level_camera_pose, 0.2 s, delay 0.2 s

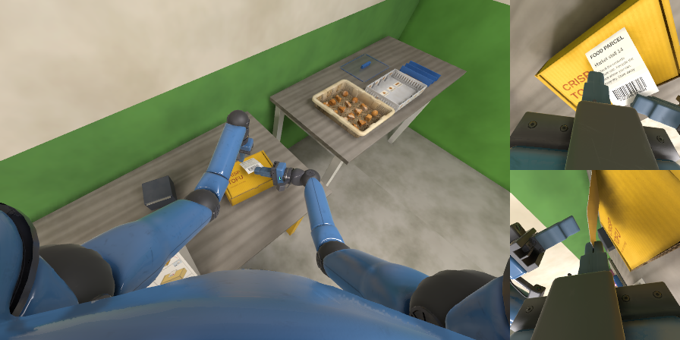R 13 750 462, -91 26 33, 16 94 -30, 0. L -58 735 517, 0 100 0, 96 0 -28, 0. Base. Camera 1668, 0 85 53, 100 0 0
R503687366409526533516594470000 L485684379500600500596500472000 B500500500

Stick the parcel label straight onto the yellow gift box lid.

R505696363409526534516594470000 L492695382500600500596500471000
